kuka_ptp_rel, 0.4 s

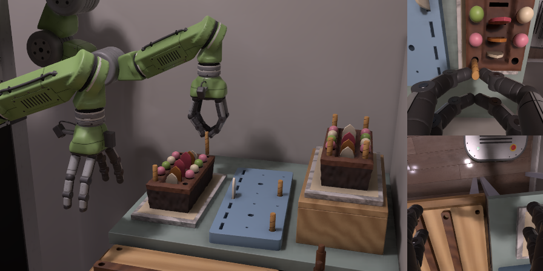R joints -10 -65 94 81 124 143 43, 338 -153 117, 0 0 -100, 0 100 0, 126, tips 18 -74 147, 18 74 147, -18 74 147, -18 -74 147. L joints 3 -29 92 52 66 -154 67, 458 218 150, 0 0 -100, -100 -8 0, 6, tips 18 11 146, 18 -11 146, -18 -7 144, -18 7 144. Torso joints 750. Base. Camera 919 -1035 587, -34 89 -32, 93 36 0

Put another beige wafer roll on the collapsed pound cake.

R: PTP_REL {A1 -0.01, A2 0.05, A3 0.02, A4 -0.07, A5 -0.01, A6 0.02, A7 -0.01}
L: PTP_REL {A1 -0.11, A2 -0.05, A3 -1.57, A4 1.20, A5 -0.95, A6 1.10, A7 -0.84}
L: GRIP(0.0)
